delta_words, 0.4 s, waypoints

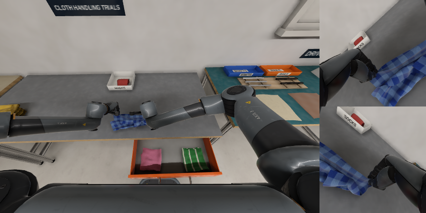R -68 599 404, 0 100 0, 1 0 100, 0, tips 15 36 124, 24 49 125, 6 53 125, -13 47 121. L -287 599 407, 0 100 2, -1 2 -100, 0, tips 14 -41 123, 23 -47 124, 6 -52 126, -13 -47 121. Base. Head 0 52. Camera 1484, 0 79 62, 100 0 0

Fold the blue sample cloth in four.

R right 7 up 42 away 12 tipaway 0t503518493i499490495m500494497r500500500 L right 9 up 41 away 15 tipaway 0t505487495i499508497m500507497r500500500 B500500500 E500500
